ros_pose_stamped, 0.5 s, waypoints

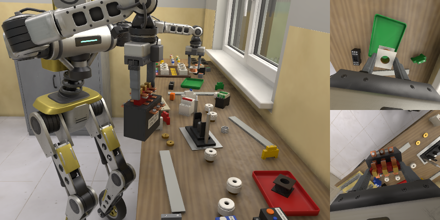R 542 -159 287, 0 0 -100, -31 95 0, 80. L 141 726 124, 0 1 -100, 91 42 0, 47. Base. Camera 976 -629 502, -56 73 -39, 78 62 3
right_pose: {position: {x: 0.5420, y: -0.1593, z: 0.2872}, orientation: {x: 0.158, y: -0.988, z: 0.000, w: 0.000}}
right_gripper: {position: 0.0797}
left_pose: {position: {x: 0.1408, y: 0.7256, z: 0.1238}, orientation: {x: -0.539, y: -0.842, z: -0.002, w: 0.003}}
left_gripper: {position: 0.0466}
base: {forward: 0.0000, left: 0.0000, turn_left: 0.000}

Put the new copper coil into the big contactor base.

right_pose: {position: {x: 0.5416, y: -0.1594, z: 0.2894}, orientation: {x: 0.158, y: -0.988, z: -0.001, w: 0.000}}
right_gripper: {position: 0.0696}
left_pose: {position: {x: 0.2530, y: 0.5666, z: 0.1733}, orientation: {x: -0.484, y: -0.875, z: -0.002, w: 0.002}}
left_gripper: {position: 0.0406}
